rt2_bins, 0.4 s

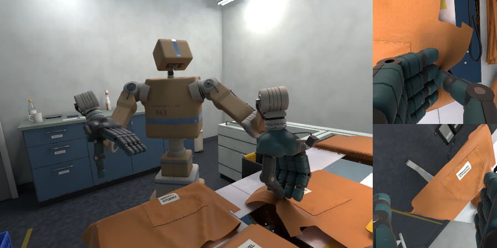R 583 -74 921, 23 52 -82, 1 84 54, 156, tips 0 -96 181, 43 93 184, 14 93 184, -14 93 184, -43 93 184. L 647 488 875, 20 10 -97, 63 -78 5, 0, tips 0 12 178, 43 -4 183, 14 -4 183, -14 -4 183, -43 -4 183. Camera 1224 328 1202, -96 -20 -21, -19 98 -5

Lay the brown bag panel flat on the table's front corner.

0 128 128 128 128 128 128 0 128 128 128 128 128 128 128 128 128 128 128 128 128 128 128 98 73 140 130 102 115 255 128 128 128 128 128 128 128 128 128 128 128 128 128 128 128
